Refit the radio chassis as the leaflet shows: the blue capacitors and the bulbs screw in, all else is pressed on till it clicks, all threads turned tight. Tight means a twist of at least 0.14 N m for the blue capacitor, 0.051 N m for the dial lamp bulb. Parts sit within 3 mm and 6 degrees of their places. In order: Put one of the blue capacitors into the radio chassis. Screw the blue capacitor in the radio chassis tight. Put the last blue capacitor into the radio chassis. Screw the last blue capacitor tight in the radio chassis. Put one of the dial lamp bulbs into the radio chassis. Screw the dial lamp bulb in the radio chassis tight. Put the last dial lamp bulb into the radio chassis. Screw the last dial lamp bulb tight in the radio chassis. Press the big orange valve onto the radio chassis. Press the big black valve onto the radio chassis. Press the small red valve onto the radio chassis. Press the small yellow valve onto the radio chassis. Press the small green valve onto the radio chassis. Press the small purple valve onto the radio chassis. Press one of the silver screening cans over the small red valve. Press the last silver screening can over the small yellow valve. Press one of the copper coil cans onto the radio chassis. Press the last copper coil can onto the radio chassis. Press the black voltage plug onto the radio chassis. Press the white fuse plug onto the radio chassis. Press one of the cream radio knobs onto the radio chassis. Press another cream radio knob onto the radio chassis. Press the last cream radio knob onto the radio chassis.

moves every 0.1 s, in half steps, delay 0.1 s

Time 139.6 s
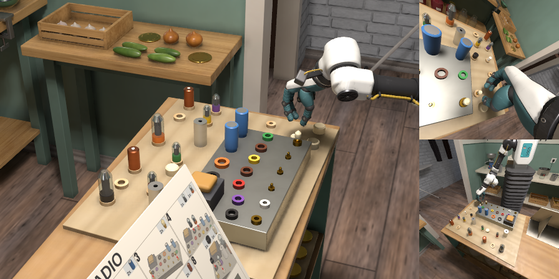C532 R554691588501600500435501576019t515530624i523564625m506564625r490540566l479539559e649656567

R495530513500480500500
R497522505502490501500
hold
R499504497
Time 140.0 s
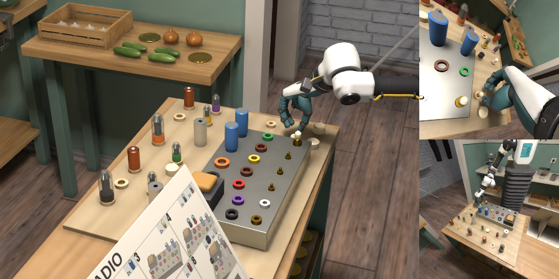C532 R554696590501600500428500570019t515530624i523564625m506564625r490540566l479539559e652655569

R499498497
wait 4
R498498499
hold
hold
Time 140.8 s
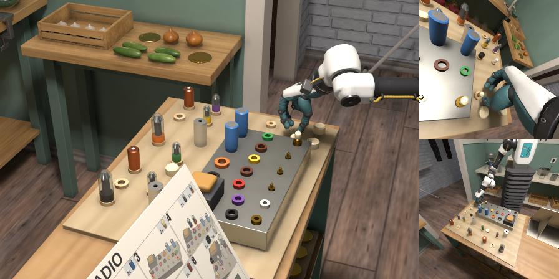C532 R553696590500600500429500570019t515530624i523564625m506564625r490540566l479539559e651655569

R499496497
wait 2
R499502497
R501508498
R501514498
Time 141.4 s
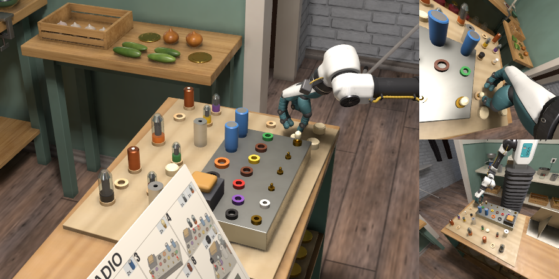C532 R553696590500600500429500570019t515530624i523564625m506564625r490540566l479539559e651655569

R503520499
R503524499
R501524498
R501518498t500504500i500496500m500496500
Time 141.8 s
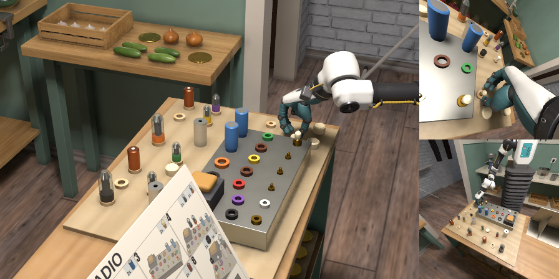C532 R554701590500600500429500570019t515530624i523564625m506564625r490540566l479539559e652656567

R499512497
R499506497i500496500m500496500
Rt500503500i500496500m500496500
Rt500503500i500496500m500496500
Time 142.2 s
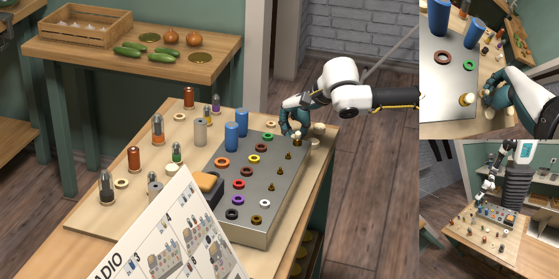C532 R554704590500600500429500570011t515534624i523560625m506559625r490540566l479539559e652657565

Rt500499500i500495500m500496500
R500498500i500501500m500496500
Rt501504499i500499499m500499499
Rt502511497i499497498m500499498r500500498l500500498
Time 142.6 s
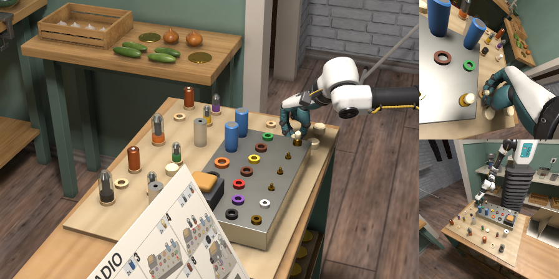C532 R553704590500600500429500570009t515532624i524558625m506556625r490540566l479539559e652656565

R501496498t501513496i499495498m500498498r500500497
R499488497t501510498l501500497
R499478497t501508498i499494499r500500497
R498464495500498500500r500500497l501500498
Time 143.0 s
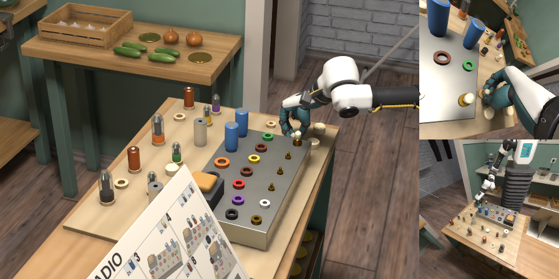C532 R554703590500600500429500570007t515536624i524559625m506557624r490540563l479540557e652656566

R497452492500492500500i499494498l500500498
R490442484500478500500r500500497l500500498
R486440475500464500500
R480446465500450500500r500501497l500501498
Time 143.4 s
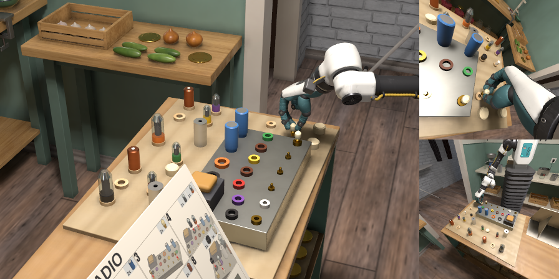C532 R552694588500600500422500563006t515536624i524558625m506556624r490540560l479540554e652654570

R475456458498440499500
R472466454498434499500t501510497i499493498m500496499r500501498l500501498
R470472453500432500500t501511496i498492497l500501498
R470478453499430502500t501512496m499495498r499501499
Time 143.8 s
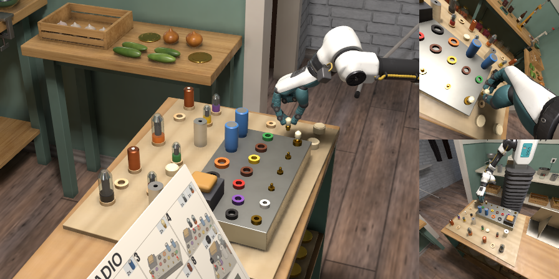C532 R547685580501600500402501522006t515536624i524558625m506556625r490541557l479541552e650649578

R468482452499430502500t502513496i498491497l500501499
R470484453498430499500r499501499
R470486453498430499500r500501499
R470488453499430502500
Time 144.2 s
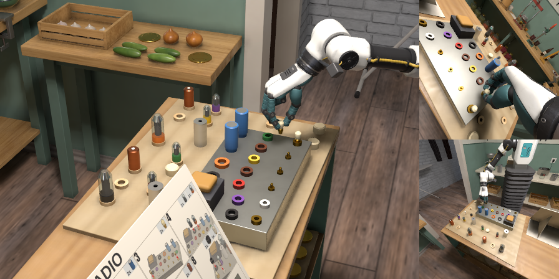C532 R542683572501600500402501481005t514536624i524558625m505555624r490542556l478542551e645647580

R470490453499430502500
R471492451500430500500
R471492451500430500500
R472492454500434500500
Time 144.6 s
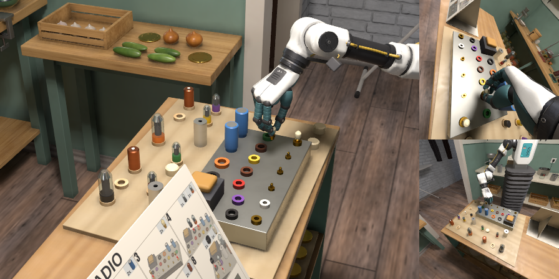C532 R536682563500600500421501438005t514537624i524558625m505555624r490542556l478542551e633648576

R473492457500436500500
R477494461500442500500
R482498466500450500500
R485500472500460500500
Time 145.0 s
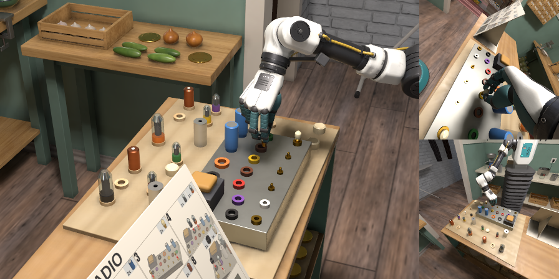C532 R531681555500600500453500412005t514537624i524558625m505555624r490542556l478542551e618648567

R490500477500468500500
R493502483500478500500
R497504489500486500500
hold
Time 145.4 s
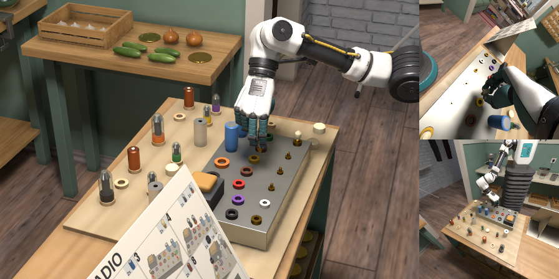C532 R529682551500600500472500404005t514537624i524558625m505555624r490542556l478542551e609647561

hold
hold
hold
Ri498490496m501496499r500501500
R504496497
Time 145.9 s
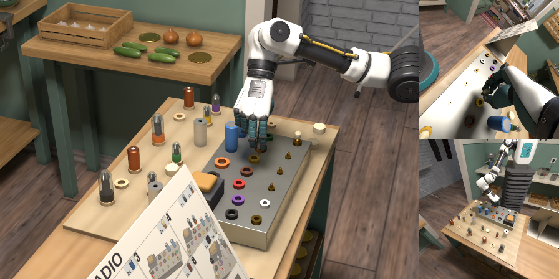C532 R529683551500600500473500404005t514536624i524558625m506555624r490542556l478542551e608646560

hold
hold
R503496499
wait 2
B500502501
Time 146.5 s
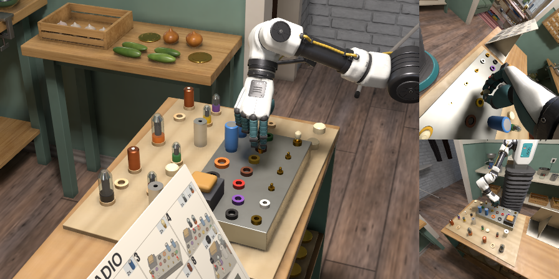C532 R529683551500600500473500404005t514536624i524558625m507555625r490543556l478542551e609647560

B498510511
B496523527
B493537542
B492546550
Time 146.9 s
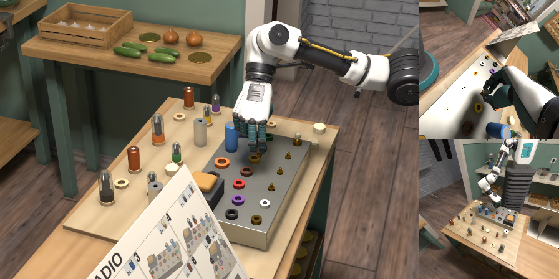C532 R528683544500600499476500403005t514536624i524558625m507555625r490543556l478542551e607647555

B491546550
B493539544
B496524529
hold
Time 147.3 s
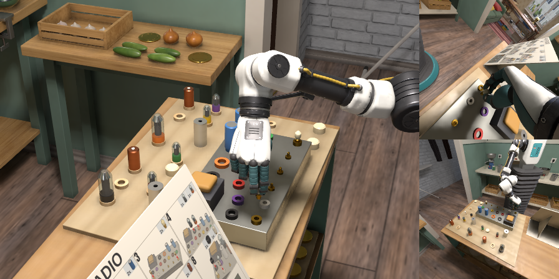C532 R526682502500600501491501400005t514536624i524558625m507555625r490543556l478542551e602647527

hold
hold
hold
hold
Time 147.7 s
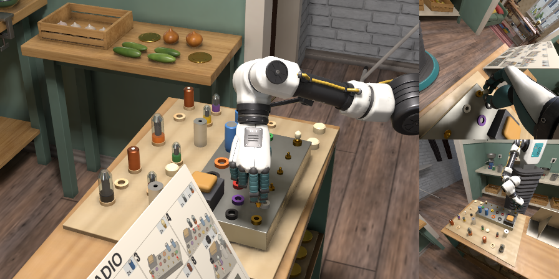C532 R525683504500600500492500400005t514536624i524558625m507555625r490543556l478542551e601646527

hold
hold
hold
hold
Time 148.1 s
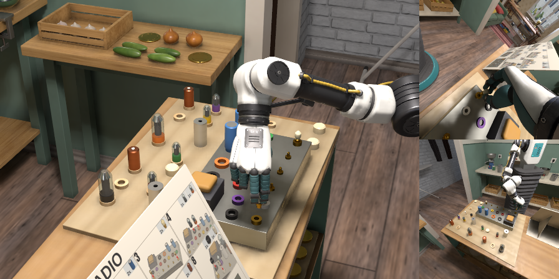C532 R525682502500600500492500400005t514536624i524558625m507555625r490543556l478542551e602647527

Rt503513496
hold
R502500496
R501510494
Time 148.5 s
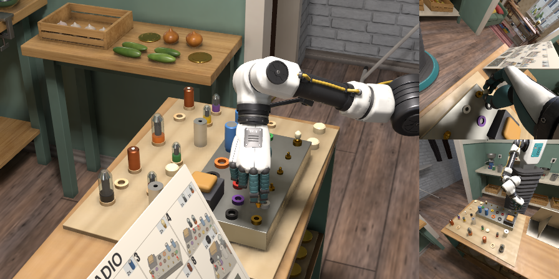C532 R525683503500600500492500400005t515536624i524558625m507555625r490543556l478542551e601647527

R499518493
R498518495
R498516495
R497512496
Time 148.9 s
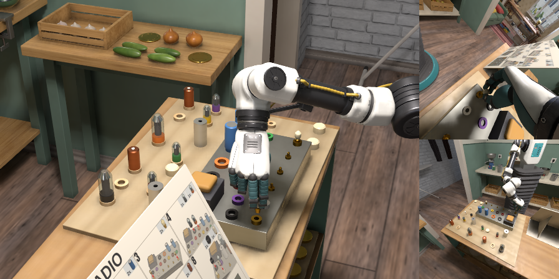C532 R525686502500600500492500400005t515536624i524558625m507555625r490543556l478542551e601647525

R499510497
R501506498500500500500
R504506497
R504506497
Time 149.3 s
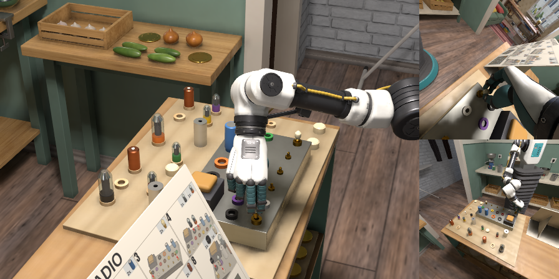C532 R524689502500600500492500400005t515536624i524558625m507555625r490543556l478542551e601647524

R503506499
hold
hold
R504502497500516500500
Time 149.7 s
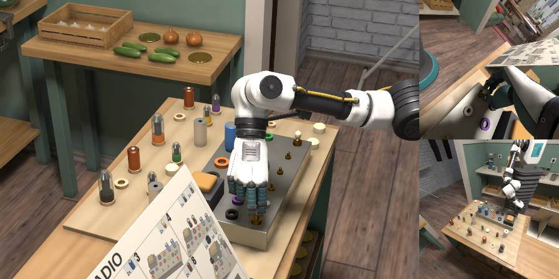C532 R524690502500600500492500400005t515536624i525558625m507554625r490543556l478542551e601647524

R504502497502536501500
R504502497502570501500
R504502497500598500500
R504502497499616502500
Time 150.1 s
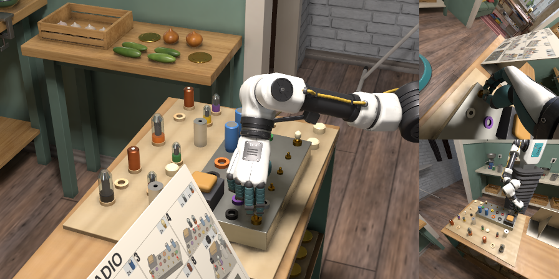C532 R524690502500600501470501405005t515536624i524557625m507554624r490543556l478542551e607650526

R502502496499620502500t503514495i497490497m499498499
R502502496500620500500
R500502496500618500500
R500502496502620501500
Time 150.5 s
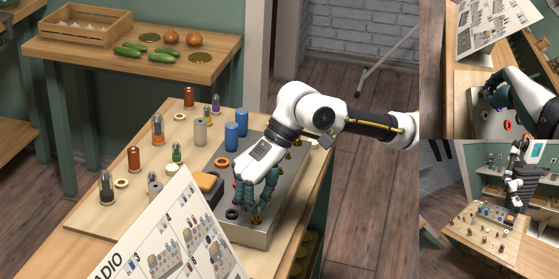C532 R525690502501600500408500462005t515535624i524557625m506554624r490543556l478542551e624660515

R499502497502622501500
R499502497503622499500
R499500497501622498500
R499500497503622499500
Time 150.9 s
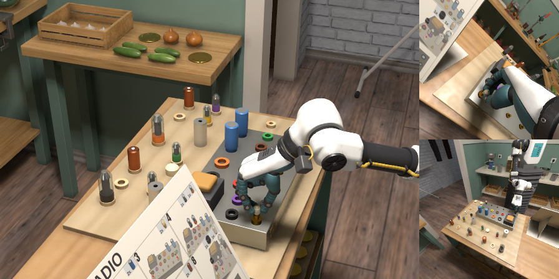C532 R525690502501600499408501540005t514535624i523557625m506554624r490543556l478542551e623661495

R499502497502622501500
R497500496502622501500
R496500498500620500500
R498498499501596498500
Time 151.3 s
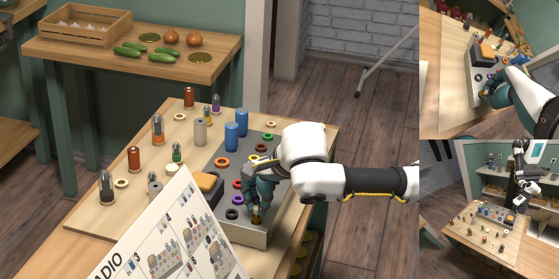C532 R525690501500600499466501594005t514535624i523556625m506554624r490543556l478542551e610654485

R498496499503564499500
R498494499503534499500
R498490499
hold
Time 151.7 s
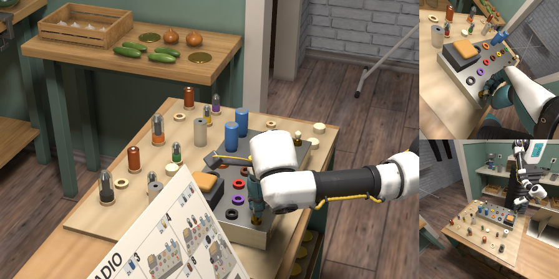C532 R525690501500600500504500600005t513535624i523556625m506555625r490543556l478542551e603649483

hold
R500488500
hold
hold
R500488500
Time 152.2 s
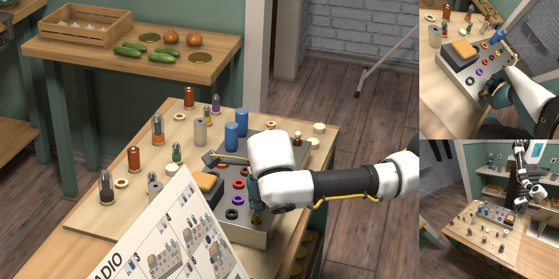C532 R525689501501600500505500600006t514535624i523557625m506555625r490543556l478542551e603649483

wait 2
Rt503507498i499495498m500499499
R499490502499498502500t499500500i500499500m500499500
R499490502499486502500t500498500i500502500m500502500
R500492500500466500500t500496500i500504500m500504500
R501496498500432500500t501495500i500507500m500508500r500499502l500499501
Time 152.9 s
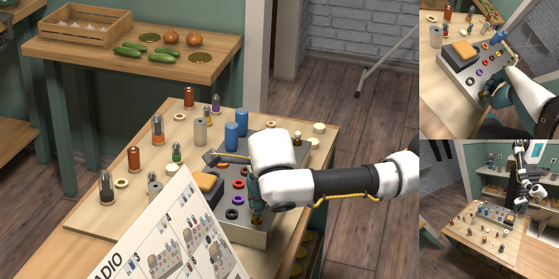C532 R525689501500600500502500600009t513533624i523557626m506556625r490543556l478542551e604649484

R501498498500402500500m500507500r500500504l501497503
R503498499500384500500t501499500r500499504l500499504
R504496500501378503500m501501500r500497504l500499503
R504496500499378502500t501501500r500498504l500501504
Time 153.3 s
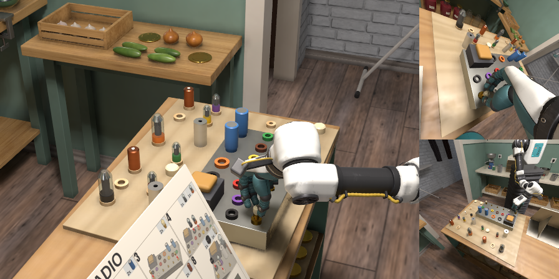C532 R524689501501600500439501579020t514529624i523564626m506564625r490542560l478540554e619659489

R503498499499380502500r500499505l501499504
R501496498499380502500l501499504
R502498496499382502500
R502496496499384502500r500500501
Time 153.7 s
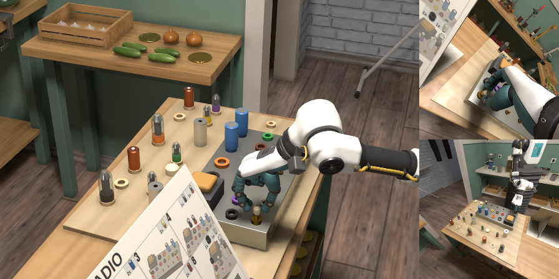C532 R524689502501600501402501520019t515530624i523564626m507564625r490540565l479539558e625662501

R502498496498384499500
R501496498498382499500
R501496498498380499500
R501496498498378499500
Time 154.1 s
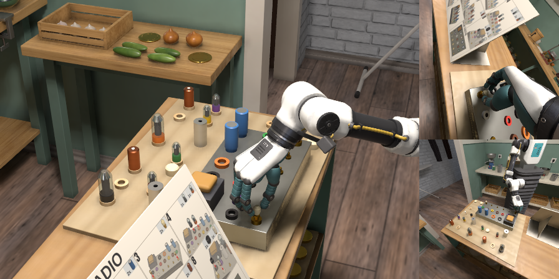C532 R524689501500600502422501437019t515530624i523564626m507564625r490540566l479539559e617656524

R501496498496380498500
R501496498496378498500
R503496499499380497500t500504500i500496500m500496500
R504498497499402497500t500505500i500494500m500495500
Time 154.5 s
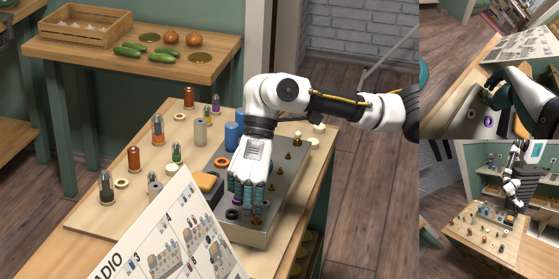C532 R524689502499600501482501402019t515530624i523564626m507564625r490540566l479539559e604649525

R504502497499432497500t500505500i500494500m500495500
R505504498499466497500t500505500i500494500m500495500
R504500500500486500500t500501500i500499499m500495500
Rt500499500i500500499m500495500
